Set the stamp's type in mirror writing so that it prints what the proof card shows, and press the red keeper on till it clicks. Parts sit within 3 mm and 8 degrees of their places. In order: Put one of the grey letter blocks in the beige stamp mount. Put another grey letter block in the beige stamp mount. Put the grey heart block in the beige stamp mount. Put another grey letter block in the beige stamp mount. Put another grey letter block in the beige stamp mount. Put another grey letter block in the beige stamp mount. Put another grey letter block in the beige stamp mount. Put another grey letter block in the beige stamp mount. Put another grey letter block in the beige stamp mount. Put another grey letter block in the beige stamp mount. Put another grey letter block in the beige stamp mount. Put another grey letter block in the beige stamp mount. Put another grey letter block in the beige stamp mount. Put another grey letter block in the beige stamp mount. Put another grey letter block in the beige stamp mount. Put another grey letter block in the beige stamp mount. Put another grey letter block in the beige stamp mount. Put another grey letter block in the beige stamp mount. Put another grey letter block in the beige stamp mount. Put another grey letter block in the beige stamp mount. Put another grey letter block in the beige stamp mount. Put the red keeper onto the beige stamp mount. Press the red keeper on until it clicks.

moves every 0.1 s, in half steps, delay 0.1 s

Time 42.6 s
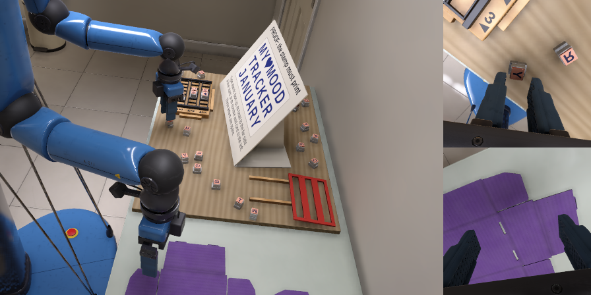C542 R490682366500600500521500598094e418627400 L483696496500600500550500413028e403627500

L503534504
L502530501
L500520500500500500472
L500510500
hold
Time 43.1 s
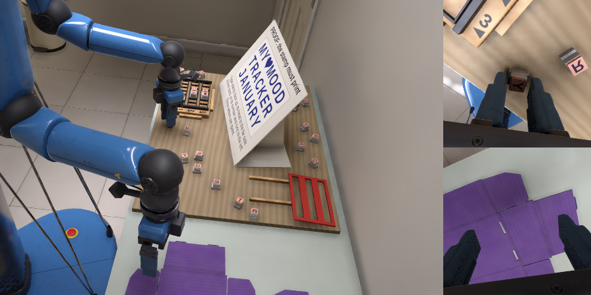C542 R490681366500600500521500598094e418627400 L483703496500600500550500413028e405626500

hold
hold
hold
L500496500
L500482500
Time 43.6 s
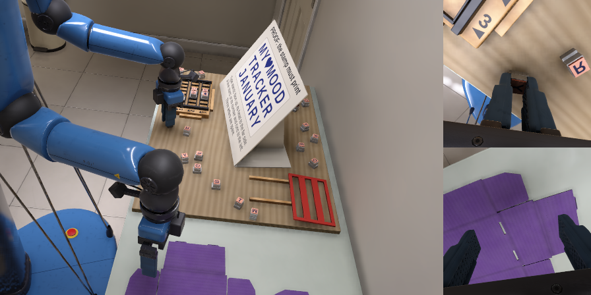C542 R490681366500600500521500598094e418627400 L483703496500600500550500413017e405626500

L502464501500498500500
L510448511500488500500
L524442524499472502500
L543456544499450502500
L560476561502434501500
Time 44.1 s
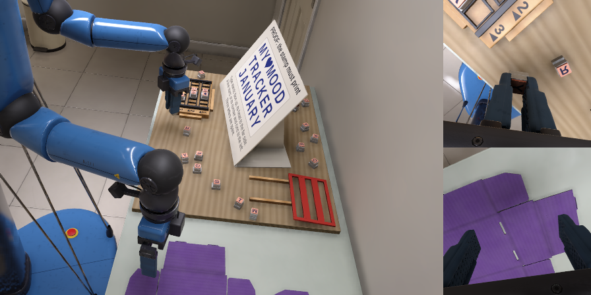C542 R490681366500600500521500598094e418627400 L487691500500600499563500422017e406626501

L566490566502426501500
L564496565500424500500
L561500564501430498500
L555504557501442498500
L543508544501460498500
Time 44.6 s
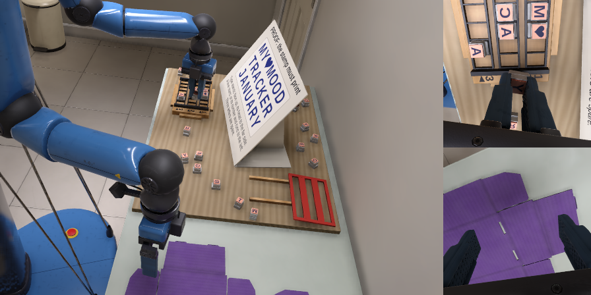C542 R490682366500600500521500598094e418627400 L504690518500600500598500479017e424621506

L530510531500476500500
L517506517500488500500
hold
hold
hold
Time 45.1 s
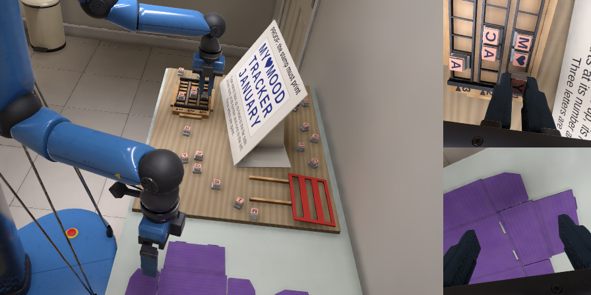C542 R490682366500600500521500598094e418627400 L510692524500600499600500496017e433616509

hold
L497512501502500501500
L499524502
L499524502
L499522502
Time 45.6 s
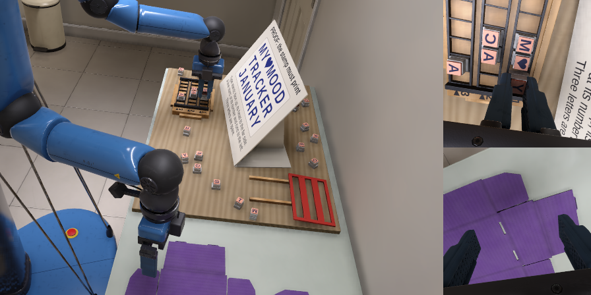C542 R490681366500600500521500598094e418627400 L510695524499600500600501496017e434616509

L500518500
L500514500
L498508499
hold
hold
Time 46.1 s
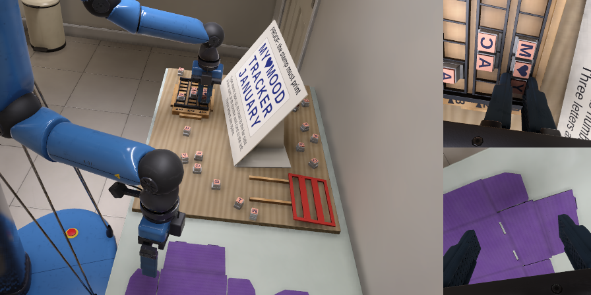C542 R490681366500600500521500598094e418627400 L509699524500600500600500496017e435615510

L500500500500500500511
hold
hold
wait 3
L500496500
L499480502500498500500
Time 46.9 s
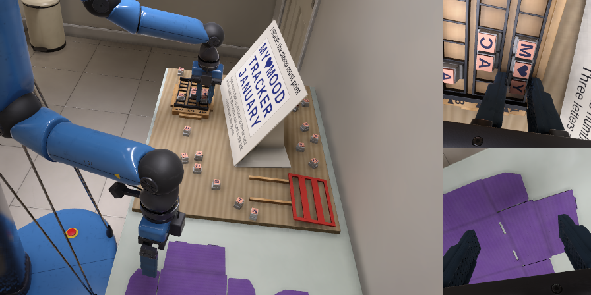C542 R490681366500600500521500598094e418627400 L509699524500600500600500496028e435615510

L497462507498492499500
L486456529494476499500
L475458554489458499500
L466472577486440498500
L461486588482428496500
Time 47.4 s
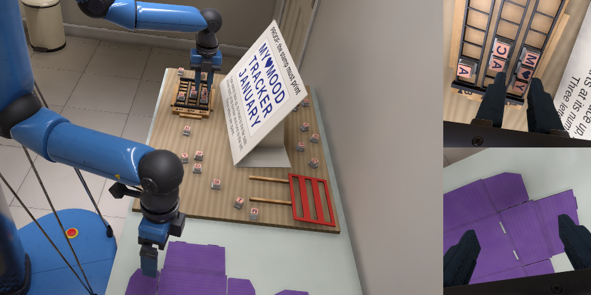C542 R490682366500600500521500598094e418627400 L507690531501600496599500514028e430617512

L462496586482424492500
L463500584484422488500
L463502584486422487500
L463502584489424486500
L465510581491432487500
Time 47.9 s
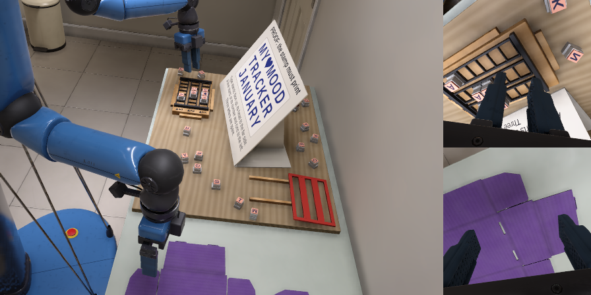C542 R490681366500600500521500598094e418627400 L496688555518597486564500577028e419621520

L467520575494444489500
L477528553498460490500
L486530529499476493500
L494520513501488498500
hold
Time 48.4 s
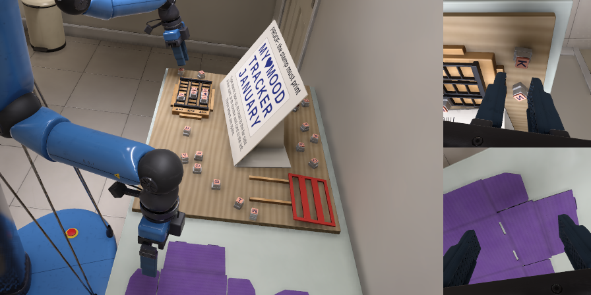C542 R490681366500600500521500598094e418627400 L489694571533594492522501598028e412622522

hold
hold
L498518499
L498536499
L500532500
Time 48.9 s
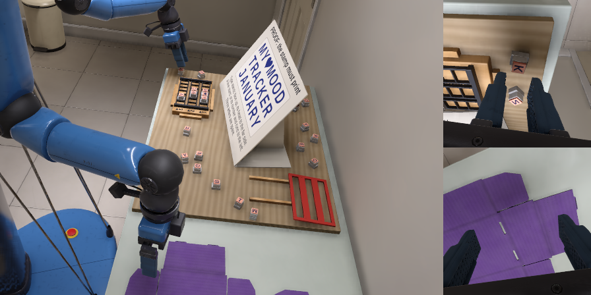C542 R490681366500600500521500598094e418627400 L489696572533594493520500598028e413622523

L500520500500500500472
L500510500
hold
hold
hold
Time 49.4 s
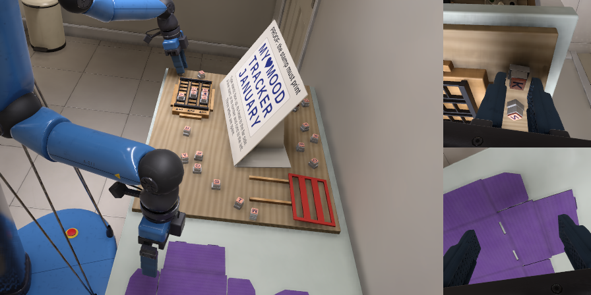C542 R490681366500600500521500598094e418627400 L489702572533594493521500598028e414621524

hold
L500496500
L500482500
L501464498500498500500
L503454495500488500500
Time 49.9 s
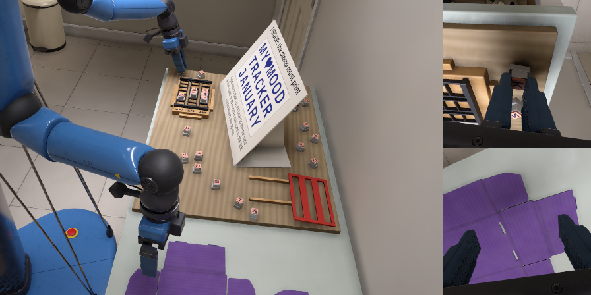C542 R490681366500600500521500598094e418627400 L489700572533594493521500598017e413622523

L503454488500474500500
L510462474498452499500
L516472461500434500500
L518482457500426500500
L518490457501424498500
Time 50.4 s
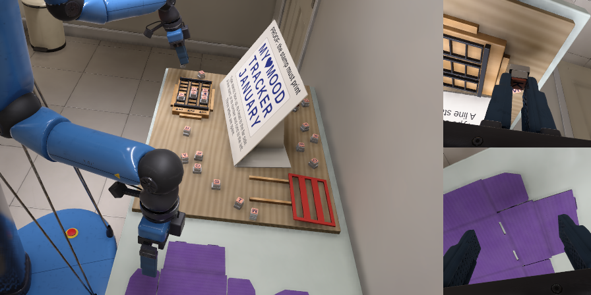C542 R490681366500600500521500598094e418627400 L491689566533594505485500599017e408625515

L519496458501424498500
L517498459498424499500
L517498459498424499500
L518500457500424500500
L518504456500424500500
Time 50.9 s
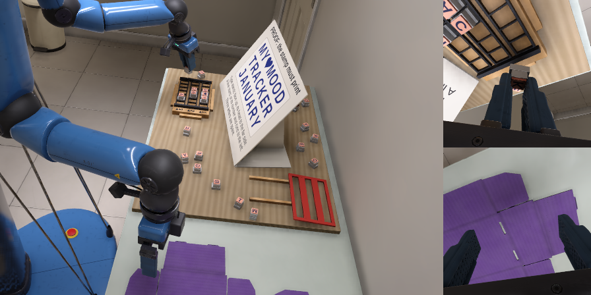C542 R490681366500600500521500598094e418627400 L496687555522594526423500564017e409625509

L521504455498424499500
L518508457498438499500
L514512465500456500500
L507508481500476500500
L501502494
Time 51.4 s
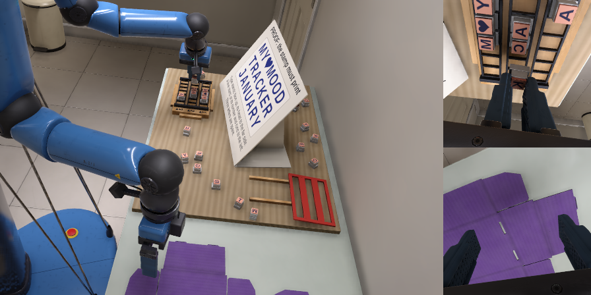C542 R490682366500600500521500598094e418627400 L501690543503594535400500508017e422622507

hold
hold
L499510502
L501522503
L501524503
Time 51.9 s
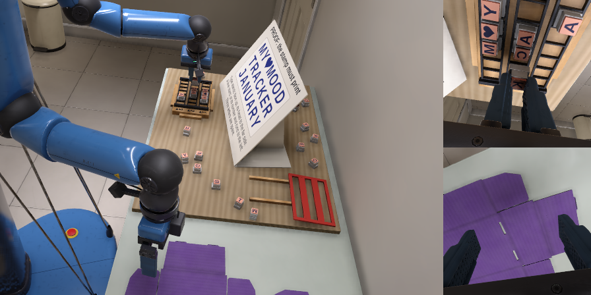C542 R490681366500600500521500598094e418627400 L501691543502594534400500505017e423621507

L500522500498500499500
L498518499
L500514500
L500510500
L499510502500500500500
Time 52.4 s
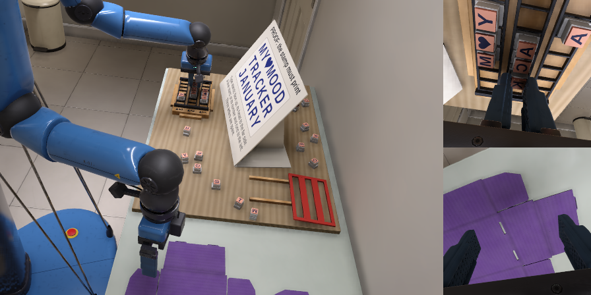C542 R490681366500600500521500598094e418627400 L501696543502594534400500505017e424620508

L501506503
hold
L500500500500500500511
hold
hold
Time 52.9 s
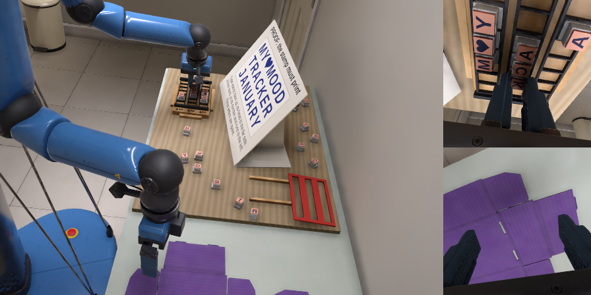C542 R490682366500600500521500598094e418627400 L501697543501594534400500505017e424620508

hold
hold
hold
L500496500
L501480498500502500500
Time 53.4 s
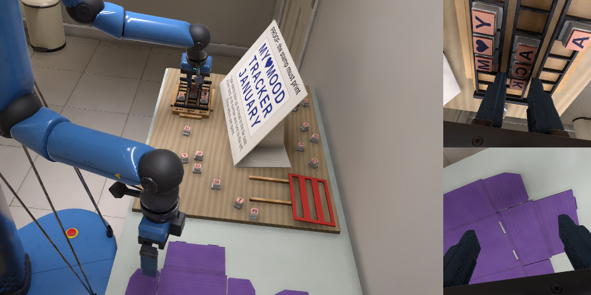C542 R490681366500600500521500598094e418627400 L501697543501594534400500505028e424620508

L499464493498508499500
L496460467496526500500
L494466438492546503500
L492478421489564506500
L492490417486574507500
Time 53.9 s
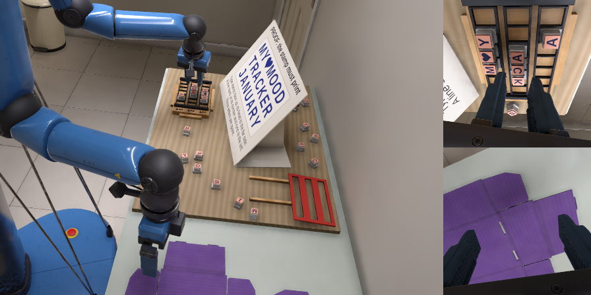C542 R490681366500600500521500598094e418627400 L500688533509596528405500530028e418623505

L493498420486576507500
L495500425487578509500
L494500427490578513500
L495500425491576514500
L494504422493576515500
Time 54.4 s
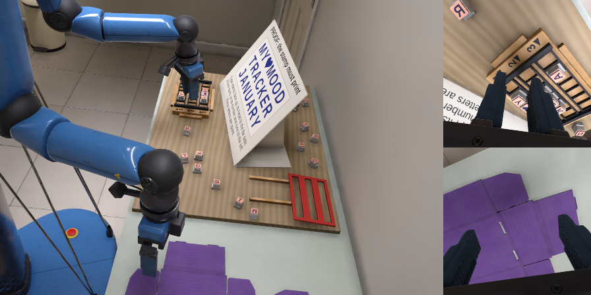C542 R490681366500600500521500598094e418627400 L498688512513599508450500587028e411625502

L492506421495576515500
L492516421496570514500
L494526429499562513500
L496532452500546509500
L498532475500528504500
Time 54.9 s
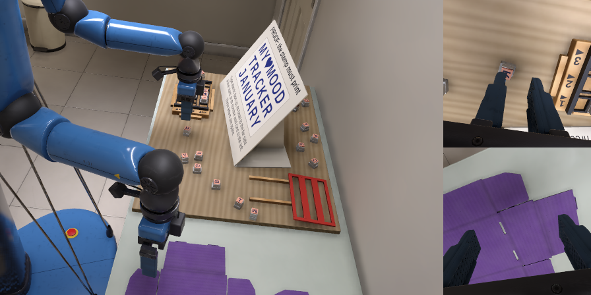C542 R490681366500600500521500598094e418627400 L497692491502600500514500599028e416624499

L499522488499514502500
hold
hold
hold
L500518500
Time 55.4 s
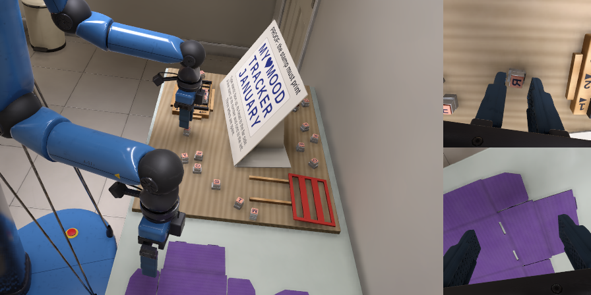C542 R490681366500600500521500598094e418627400 L497696489500600500523500597028e418623498

L503536499500498500500
L503534499
L500520500500500500472
L500508500
hold
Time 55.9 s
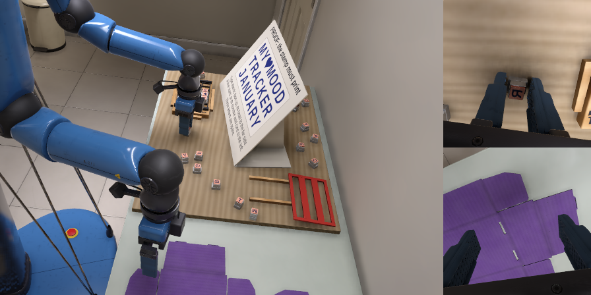C542 R490682366500600500521500598094e418627400 L497703489500600500522500597028e420622497

hold
hold
hold
L500498500
L500482500
L499464502500498500500
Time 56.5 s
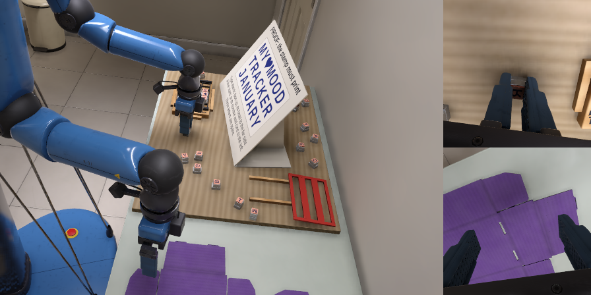C542 R490681366500600500521500598094e418627400 L497703489500600500522500597017e420622497

L499452506500486500500
L500450515500472500500
L502462534499452502500
L506474549499432502500
L506484554500424500500
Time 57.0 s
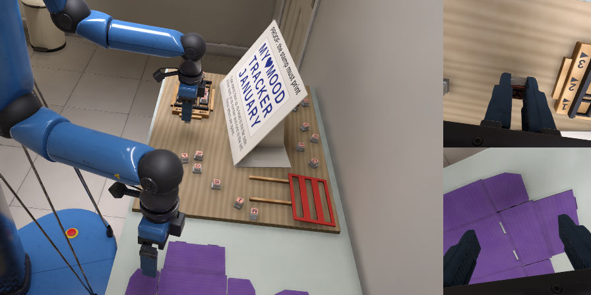C542 R490681366500600500521500598094e418627400 L497692493500600500500500600017e418623499

L505492551502424501500
L503496550502422501500
L506496549500422500500
L504500548500422500500
L505500551500422500500
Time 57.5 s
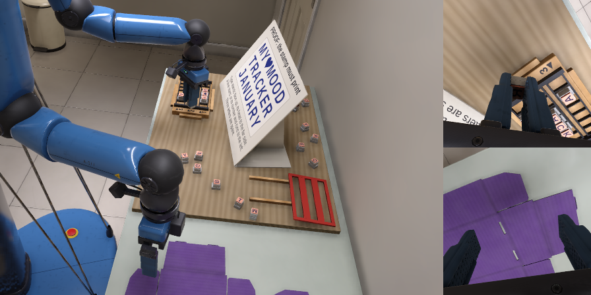C542 R490681366500600500521500598094e418627400 L499689507500600499432500574017e419623503

L505502555501424498500
L506504558502428501500
L505508551502442501500
L504510539501458498500
L501508521501478498500
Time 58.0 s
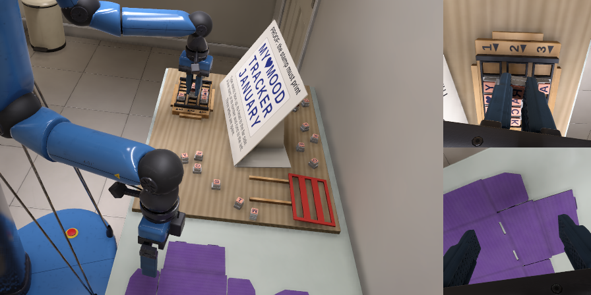C542 R490681366500600500521500598094e418627400 L500690522500600500401500514017e422621507

L499502506
hold
L500498500500500500500
L500500500
L500510500
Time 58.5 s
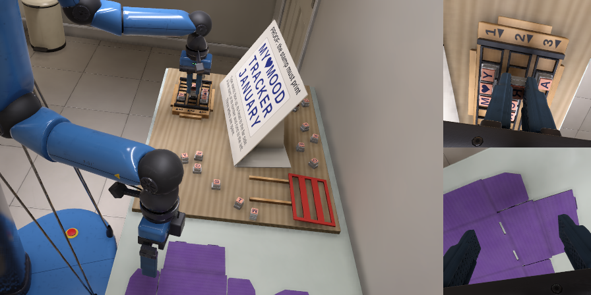C542 R490681366500600500521500598094e418627400 L500691525500600500400500504017e423621508

L499522497499502502500
L499524497
L500522500
L500518500
L500514500
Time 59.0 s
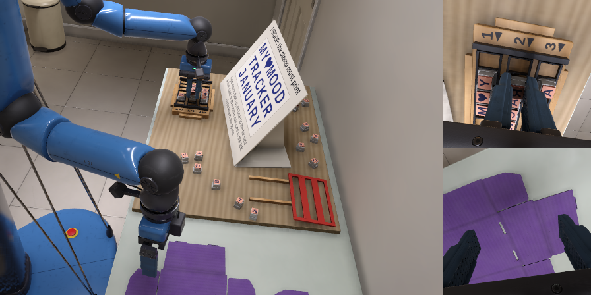C542 R490681366500600500521500598094e418627400 L500697525499600500400499505017e424621508

L500508500
hold
hold
L500500500500500500511
hold
hold
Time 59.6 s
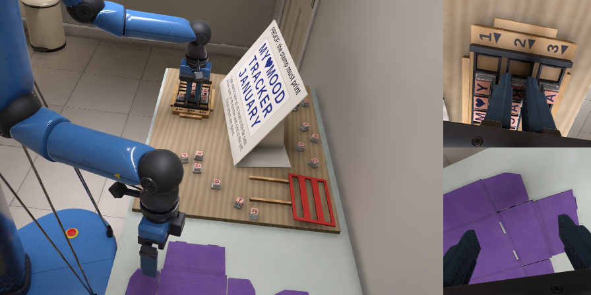C542 R490681366500600500521500598094e418627400 L500699525499600500400500505017e425620508

hold
hold
hold
L498488499
L499466497500502500500
L498456477500512500500
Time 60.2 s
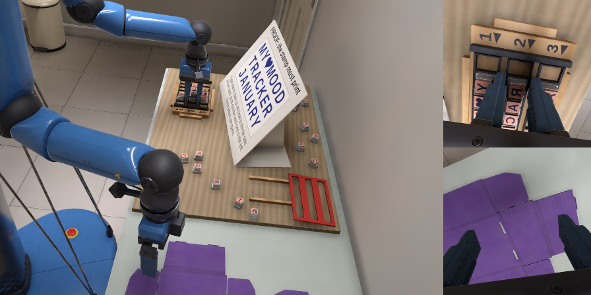C542 R490681366500600500521500598094e418627400 L500698525500600500400500505028e424621508

L496456443500526500500
L496466410500542500500
L496482386500558500500
L493494373500568500500
L495498370500574500500
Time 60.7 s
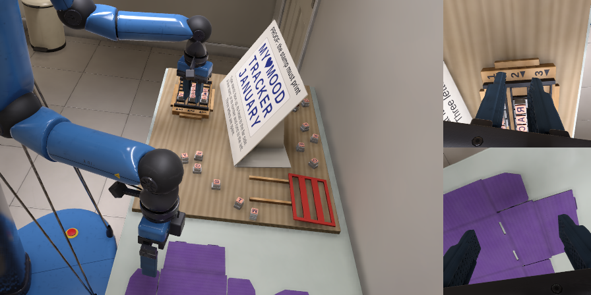C542 R490681366500600500521500598094e418627400 L499688506500600500407500536028e420622502

L495502370499576502500
L495502370497574501500
L495508378498566499500
L496520395500554500500
L497530421499538502500
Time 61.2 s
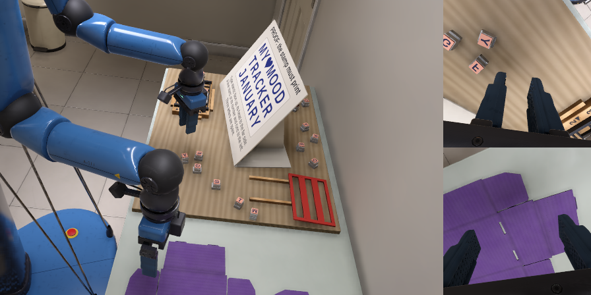C542 R490681366500600500521500598094e418627400 L498689471500600500451500587028e421622492

L498538453497524501500
L499532478498512499500
L500514496498504499500
hold
hold
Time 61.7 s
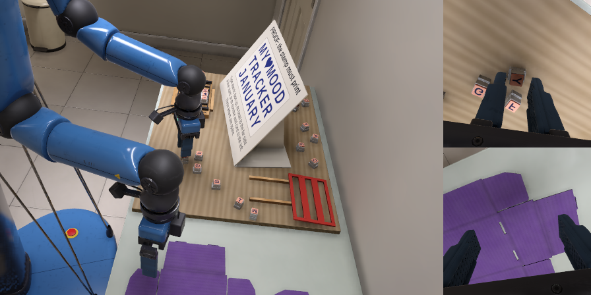C542 R490682366500600500521500598094e418627400 L498696458500600500471500596028e425619487

hold
L503518499
L504536500
L504534500
L500522500500500500472
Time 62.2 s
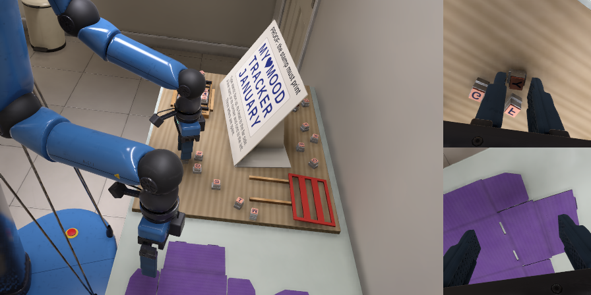C542 R490681366500600500521500598094e418627400 L498700458500600500471500596028e427618486

L500508500
hold
hold
hold
L500500500
